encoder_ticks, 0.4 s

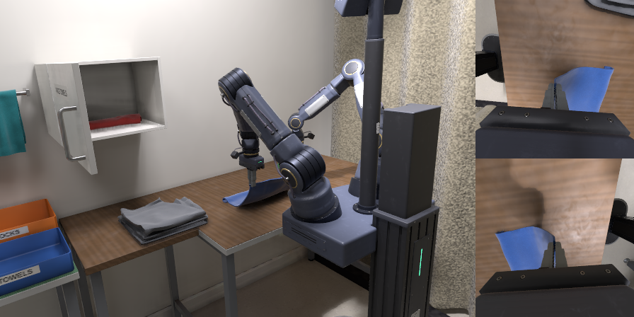R joints 2 39 18 104 -41 51 -50, 455 -131 131, 0 1 -100, -100 -4 0, 3. L joints 0 38 17 106 -41 50 -43, 444 125 132, 1 0 -100, 100 5 1, 3. Torso joints 538. Base. Camera -726 942 665, 81 -52 -28, -55 -83 -6
2071,2496,2254,3231,1580,2623,1484,3,2045,2485,2240,3256,1582,2612,1562,3,538,0,0,2048

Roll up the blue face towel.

2058,2501,2216,3330,1527,2526,1555,4,2024,2498,2201,3350,1527,2515,1641,0,538,0,0,2048
